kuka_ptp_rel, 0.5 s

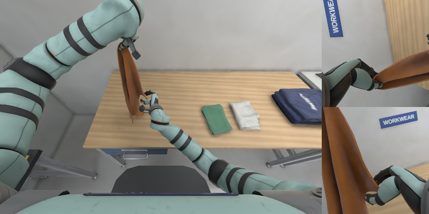R joints 20 0 -43 95 -23 -54 130, 489 89 1062, 53 73 -42, 84 -51 18, 32, tips 13 17 104, 18 61 105, 3 61 105. L joints 79 39 -47 104 90 -142 69, 527 147 1305, 27 65 -71, -90 44 6, 0, tips 13 -31 106, 19 -42 105, 4 -41 106. Torso joints 407. Base. Head 0 53. Camera 72 1 1531, 60 0 -80, 0 -100 0

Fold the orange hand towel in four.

R: GRIP(17.7)
R: SET_thumb({thumb_x 0.1, thumb_y 5.5, thumb_z 0.1})
R: SET_index({index_x 0.0, index_y -5.9, index_z 0.0})
R: SET_middle({middle_x 0.0, middle_y -7.4, middle_z 0.1})
